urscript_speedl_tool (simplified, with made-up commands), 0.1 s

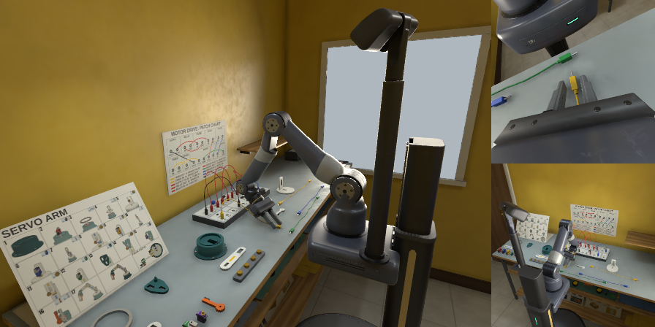R 120 591 1100, 60 62 -51, -65 0 -76, 30. Base. Camera 606, -1 27 96, 100 3 0

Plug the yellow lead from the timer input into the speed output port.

speedl(in_tool([0.001, -0.002, 0.004, 0.00, 0.00, 0.00]), a=5)
rq_move(255)
set_base([0.000, 0.000, 0.00])
